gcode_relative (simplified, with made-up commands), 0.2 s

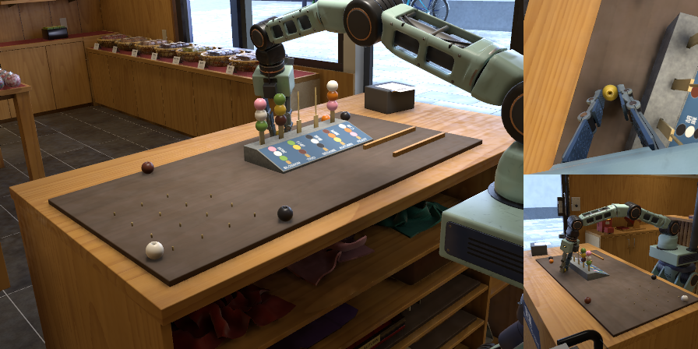R 764 -77 40, 17 -24 -96, -82 -57 0, 28. Base. Camera -357 881 468, 73 -58 -35, -63 -77 -5

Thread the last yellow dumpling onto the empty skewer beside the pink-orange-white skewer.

G91 G1 X0.0 Y0.0 Z0.0 A0.0 B0.0 C0.0 S19.5
